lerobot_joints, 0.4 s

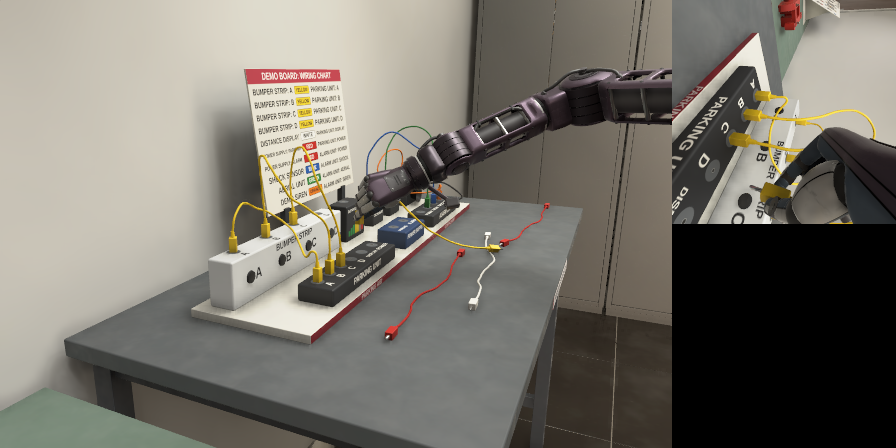R joints 92 74 -115 81 44 -10 -6, 586 -483 134, 53 -55 -65, 75 65 6, 1, tips 13 30 104, 13 50 105, 6 37 53, -8 37 47, -18 35 43. Torso joints 671. Base. Camera 703 549 396, -6 -96 -26, -100 7 -1
{"j1.pos": 92.0, "j2.pos": 73.8, "j3.pos": -115.0, "j4.pos": 80.8, "j5.pos": 44.5, "j6.pos": -10.2, "j7.pos": -6.1, "grip.pos": 1, "thumb_x.pos": 12.7, "thumb_y.pos": 30.2, "thumb_z.pos": 104.4, "index_x.pos": 13.1, "index_y.pos": 49.7, "index_z.pos": 105.2, "middle_x.pos": 5.6, "middle_y.pos": 37.5, "middle_z.pos": 52.9, "ring_x.pos": -8.2, "ring_y.pos": 36.6, "ring_z.pos": 47.0, "little_x.pos": -18.4, "little_y.pos": 35.2, "little_z.pos": 43.0, "t1.pos": 671.4, "forward.pos": 0.0, "left.pos": 0.0, "turn_left.pos": 0.0}

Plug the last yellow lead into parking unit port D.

{"j1.pos": 76.1, "j2.pos": 68.7, "j3.pos": -100.9, "j4.pos": 73.6, "j5.pos": 29.8, "j6.pos": -7.6, "j7.pos": -1.1, "grip.pos": 0, "thumb_x.pos": 15.7, "thumb_y.pos": 50.3, "thumb_z.pos": 96.5, "index_x.pos": 16.5, "index_y.pos": 29.7, "index_z.pos": 96.4, "middle_x.pos": 5.5, "middle_y.pos": 37.5, "middle_z.pos": 52.9, "ring_x.pos": -8.3, "ring_y.pos": 35.9, "ring_z.pos": 47.4, "little_x.pos": -18.0, "little_y.pos": 34.6, "little_z.pos": 43.9, "t1.pos": 671.5, "forward.pos": 0.2, "left.pos": 0.0, "turn_left.pos": 0.0}
